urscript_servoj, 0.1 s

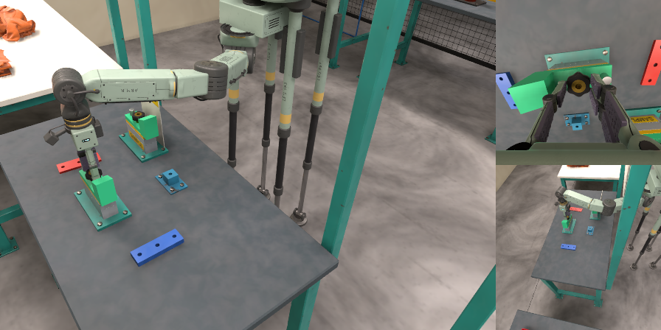R joints -35 103 87 58 80 99 -7, 868 62 940, -1 0 -100, -29 -96 0, 40. Torso joints 619. Base. Camera 1211 902 1632, -59 -50 -63, -67 74 3
servoj([-0.6167, 1.8037, 1.5260, 1.0164, 1.3940, 1.7359, -0.1249])
rq_move(170)
set_torso([0.619])
set_base([0.000, 0.000, 0.0000])

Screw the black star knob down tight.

servoj([-0.6199, 1.7925, 1.5052, 1.0205, 1.4143, 1.7343, 0.3963])
rq_move(195)
